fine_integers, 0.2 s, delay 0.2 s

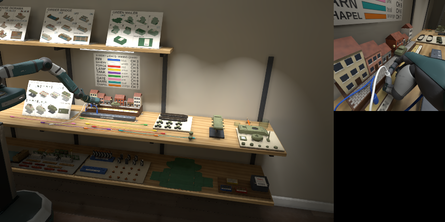R 448 654 69, -16 67 -73, 96 26 3, 1, tips 16 35 106, 20 57 109, 7 45 63. Base. Camera 1345 -1373 822, -12 93 -35, 99 15 4
44776,65403,6938,-15003,-19853,-6284,89,1630,3502,10589,2025,5698,10874,674,4483,6264,0,0,0

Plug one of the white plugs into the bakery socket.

44789,65363,6813,-15001,-19861,-6286,0,1937,4397,10194,2053,4733,10318,671,4527,6230,6,0,-2
